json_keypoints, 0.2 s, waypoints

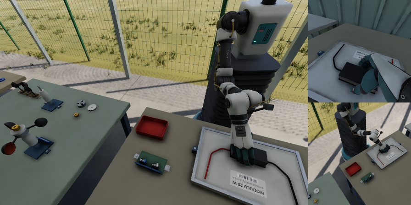R 623 -187 853, 16 43 -89, 94 -34 0, 74, tips 15 3 124, 21 91 126, 4 91 125, -12 92 122, -27 92 108. Base. Camera 937 -531 1442, -73 -9 -68, -5 100 -7
{"arm": {"points": [603.9, -238.5, 959.4, 578.5, -171.0, 852.7, 666.7, -202.7, 852.8], "thumb": [15.1, 2.6, 124.0], "index": [21.0, 91.2, 125.7], "middle": [4.1, 91.4, 125.3], "ring": [-12.4, 92.2, 121.7], "little": [-27.5, 91.9, 108.2]}, "base": [0.0, 0.0, 0.000]}

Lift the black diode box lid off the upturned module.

{"arm": {"points": [603.1, -238.2, 956.3, 579.2, -171.0, 849.6, 665.0, -201.9, 849.9], "thumb": [15.2, 5.9, 124.0], "index": [21.0, 89.3, 125.7], "middle": [4.1, 89.0, 125.3], "ring": [-12.4, 89.6, 121.7], "little": [-27.6, 89.8, 108.7]}, "base": [-0.1, -0.2, 0.000]}
